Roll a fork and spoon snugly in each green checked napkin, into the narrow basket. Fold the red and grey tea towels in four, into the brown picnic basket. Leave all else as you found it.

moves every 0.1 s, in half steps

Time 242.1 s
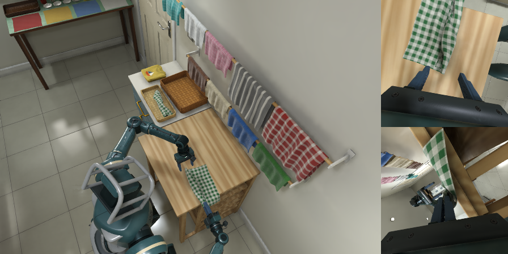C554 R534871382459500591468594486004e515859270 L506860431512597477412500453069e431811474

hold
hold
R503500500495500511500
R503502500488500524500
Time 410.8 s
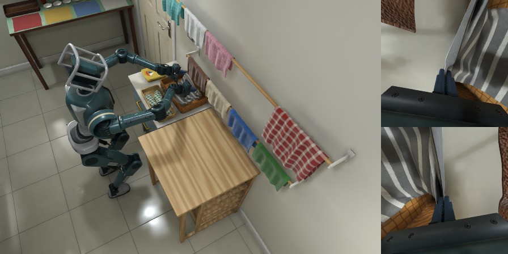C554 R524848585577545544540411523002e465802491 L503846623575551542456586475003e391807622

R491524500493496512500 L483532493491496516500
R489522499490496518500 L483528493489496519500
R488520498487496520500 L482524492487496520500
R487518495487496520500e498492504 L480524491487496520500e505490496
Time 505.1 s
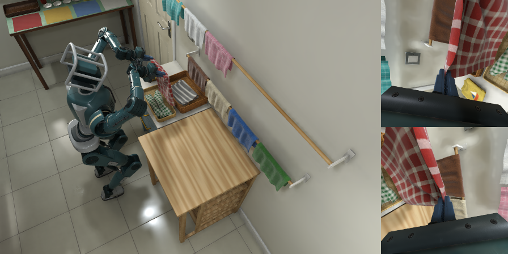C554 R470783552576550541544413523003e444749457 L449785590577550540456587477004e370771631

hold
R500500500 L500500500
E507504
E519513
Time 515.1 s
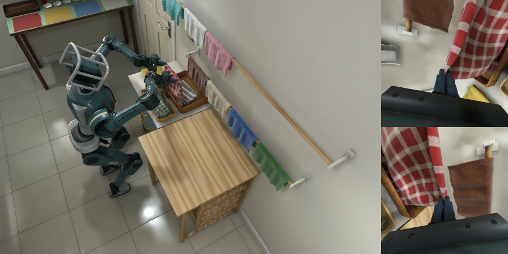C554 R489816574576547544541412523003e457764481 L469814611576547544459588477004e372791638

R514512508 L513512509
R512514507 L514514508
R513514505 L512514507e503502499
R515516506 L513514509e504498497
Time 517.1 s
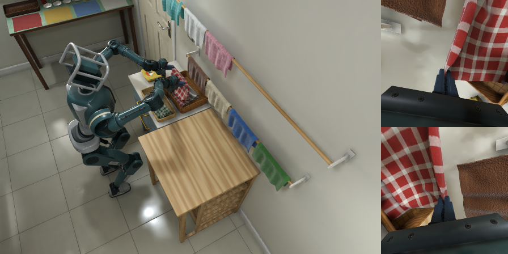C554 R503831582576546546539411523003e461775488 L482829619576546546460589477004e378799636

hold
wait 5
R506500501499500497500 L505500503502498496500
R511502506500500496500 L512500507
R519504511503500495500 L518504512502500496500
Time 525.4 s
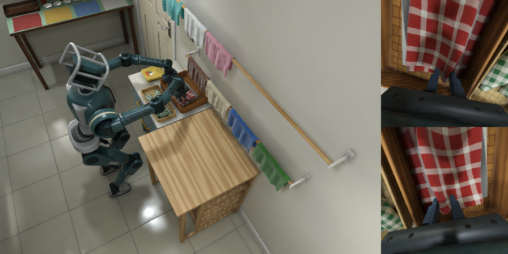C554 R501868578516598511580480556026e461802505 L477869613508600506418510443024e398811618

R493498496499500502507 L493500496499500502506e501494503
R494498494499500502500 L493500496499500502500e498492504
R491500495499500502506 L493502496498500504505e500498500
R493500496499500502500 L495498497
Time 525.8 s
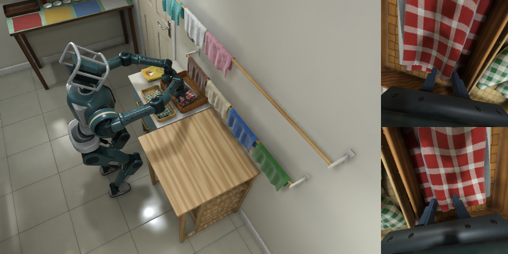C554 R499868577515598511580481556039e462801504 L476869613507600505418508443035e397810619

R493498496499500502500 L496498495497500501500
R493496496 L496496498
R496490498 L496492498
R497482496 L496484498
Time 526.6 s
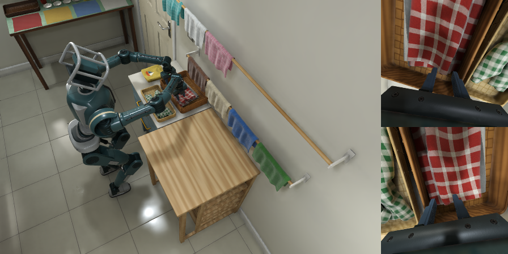C554 R497859576514598510580482557039e463796501 L474861612507600504418508443035e396807621

R497456494 L497454496505500496503
R495442488501502498500 L497442496507502492500
R493436487503504495500 L496436495506504489500
R493440487505504491500 L496440495507504488500
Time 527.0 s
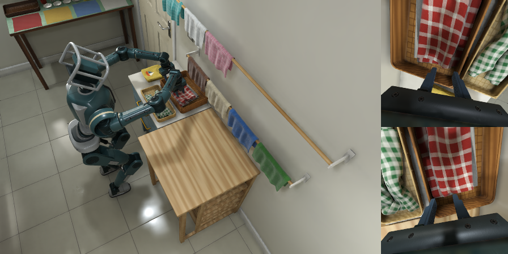C554 R496847573517598512581479555039e463790497 L473849611514599509418516445038e394801623

R495452488507504492500e499464472 L496452495508504490500e485472515
R499472493 L496472498e490480506
R499490497 L498490499501502498500
hold
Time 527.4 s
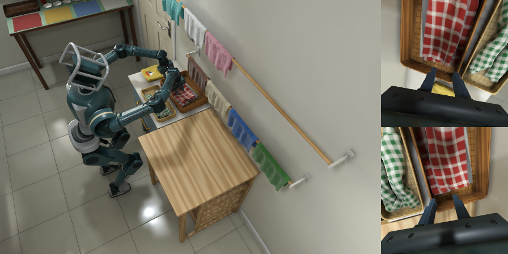C554 R495842572520597514581476553039e463785493 L473844611517598511418521447038e391798625

L502502501
R504502502501500498493 L503502499500500500492
R517512514504500493500 L504512500499498502500
R535526528507500488493 L505526503497498505500
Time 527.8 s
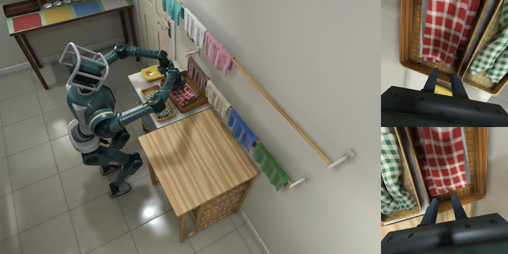C554 R496843573522596515581473553032e463785494 L473845611517598511418520446030e392798624

R554542543509500484500 L511546506497500505493
R565552552509500484493 L513556505497500505500
R560556549510500482500 L511560504497500505493
R547554539511500483493 L508556502497500505500
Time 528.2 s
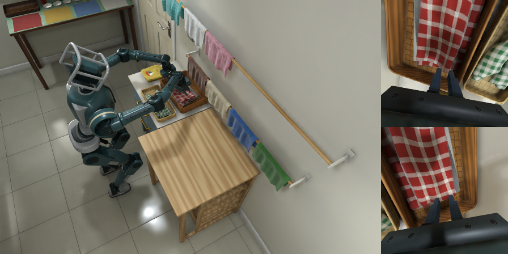C554 R510855584534592522577460550017e461795503 L476857612512599508417515446016e395804622

R527546522 L504548502498500504496
R511538508 L500538500
R504530502e496508507 L498530499
R500526500e497504505 L496526498
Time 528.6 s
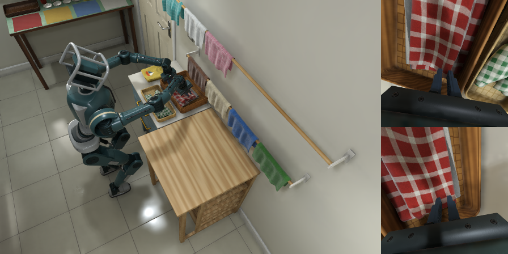C554 R512863586536590523576457549014e460801506 L476865612511599508417514446012e396808621

R500520500e499508502 L496522498e496504503
R500518500 L496516498
R500514500 L496512498
R497512501 L496512498
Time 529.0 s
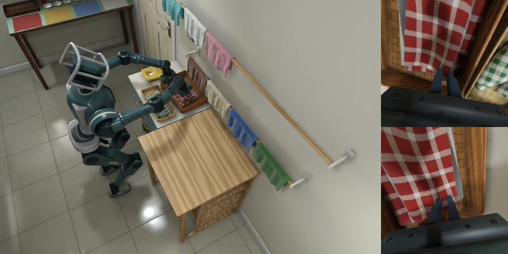C554 R512866586536590524576457549014e460802507 L475869611511599508417514446012e395809621

R498510499 L498508499
L498504499
R501502498
R500502500
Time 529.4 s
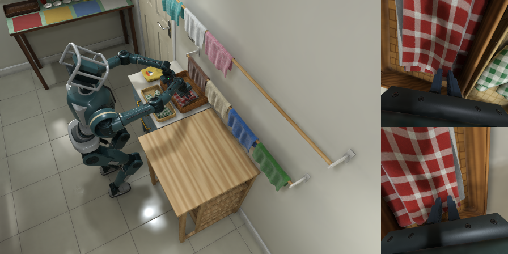C554 R512867586536590524576457549014e460803507 L475869611511599508417514446012e395810622

hold
hold
R498502499 L498504499496500503500
R498506499 L498508499493500508500
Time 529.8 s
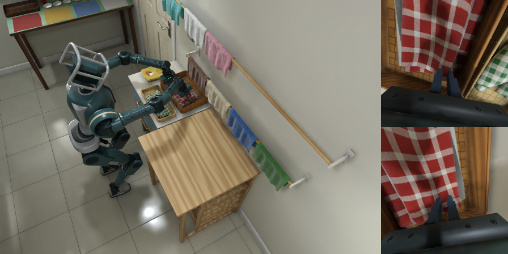C554 R512868586536590524576457549014e460803507 L474870611510599506417512445012e395810621

R498508499499500502500 L498510499492500510500
R498508499 L497508496494500511500
R495504497499500502497 L496504498496500507500
R493502496497500501500 L495502497
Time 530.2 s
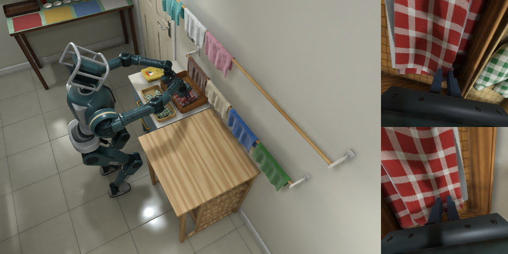C554 R511869585535591523576458549011e460804507 L474871610504600502417505445012e397811619

R494500494496500503500 L495500497499500502500
R493500496 L495500497
L497500496
hold
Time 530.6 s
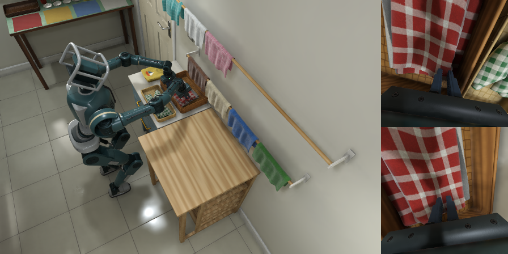C554 R510869584534591522576459550011e461804506 L473871610503600502417504445012e397811619

hold
R500488500499500502500
R500476500498500504500
R500466500498500504500
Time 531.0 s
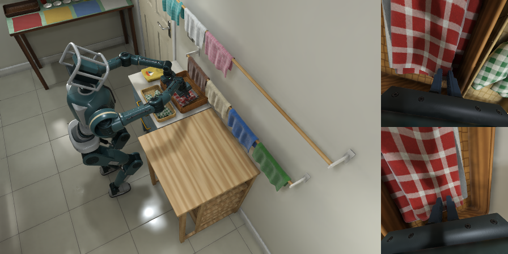C554 R510866584533592521577461550011e460803507 L473871610503600502417504445012e397811619

R498464499497500505500
R493468492493500512500
R485474485490502518500
R479482477488502518500
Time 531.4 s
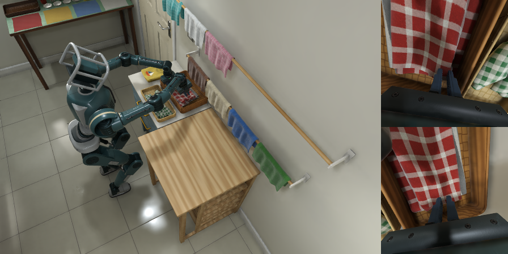C554 R508859582524596516580471552011e459800508 L473871610503600502417504445012e397811619

R475488470487500520500
R474498468488500518500
R478510470489500517500
R480516473489500517500
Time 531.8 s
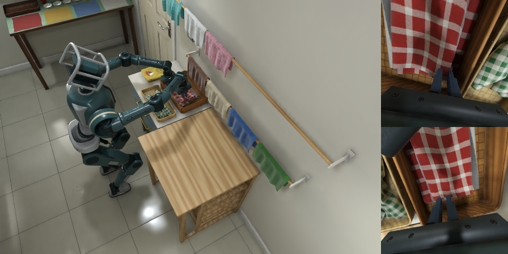C554 R503859576512599507583486554011e460800507 L473871610503600502417504445012e397811619

R482520479490500515500
R488522489494500511500
R496524495497500505500
R499524497
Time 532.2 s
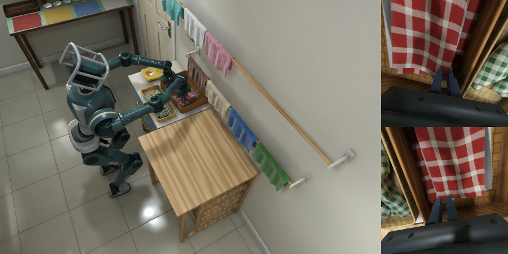C554 R501864574505600503584494554011e460803508 L473871610503600502417504445012e397811619

R500522500497500501500
R500518500
R497516501499500502500
R498512499499500502500
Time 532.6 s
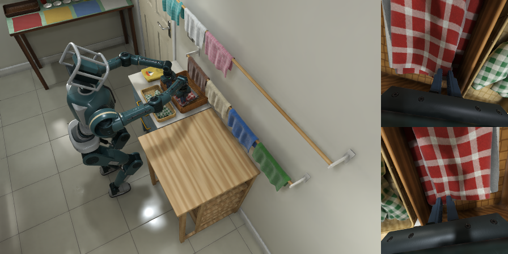C554 R501868574504600502584495554011e459806510 L473871610503600502417504445012e397811619

R496508498498500504500
R495504497
R496502495e504490493 Le500502500
R494500494
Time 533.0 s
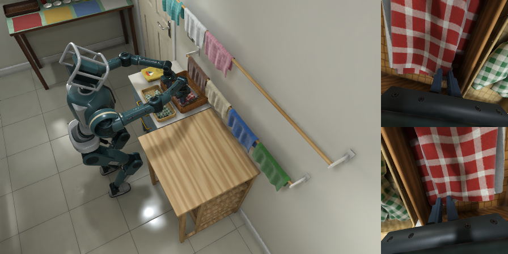C554 R500869573503600501584497554011e459806510 L473871610503600502417504445012e397811619

R490498492
R488500493499500502500
R490500492
R493500496499500502500
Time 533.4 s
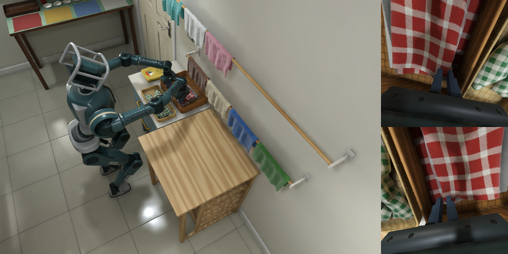C554 R498869571502600501584498554011e460804507 L473871610503600502417504445012e397812619

R495500497
hold
hold
hold
R501502498
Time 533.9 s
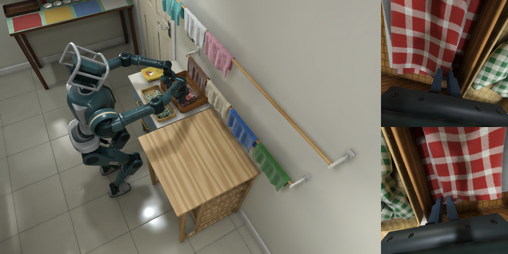C554 R497869571502600501584498554011e461804506 L473871610503600502417504445012e397812619

R500504500 L500502500
R500506500 L500504500
R500506500 L500504500
R499506497 L500504500
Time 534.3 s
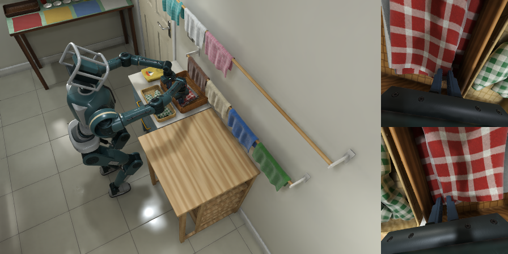C554 R497870571502600501584498554011e461804506 L473872610503600502417504445012e397812619

R497504496
R496504495 L500504500
R495502497
hold
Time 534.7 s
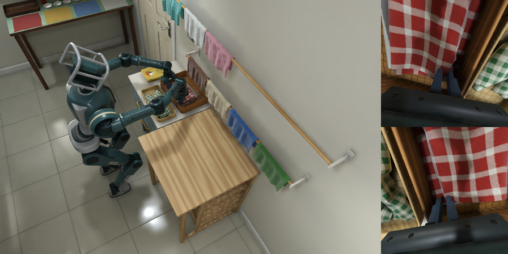C554 R496871570502600501584498554011e462804504 L473873610503600502417504445012e397812619

hold
hold
R500490500 L500490500
R502480501501500498500 L502480501
R502468501 L502468501501500498500
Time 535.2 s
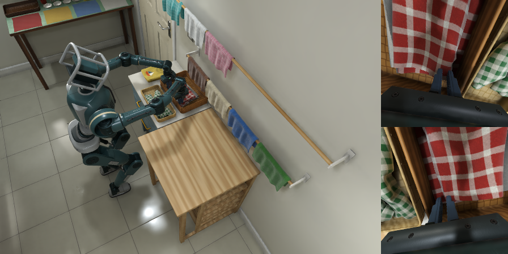C554 R497868570503600501584497554011e462803504 L473870610503600502417504445012e397811619

R502460501501500498500 L502460501502500496500
R502454501505500496500 L502454501503500495500
R502450501506500494500 L500450500503500495500e494470511
R502448501504500493500 L500448500503500495500e496466507
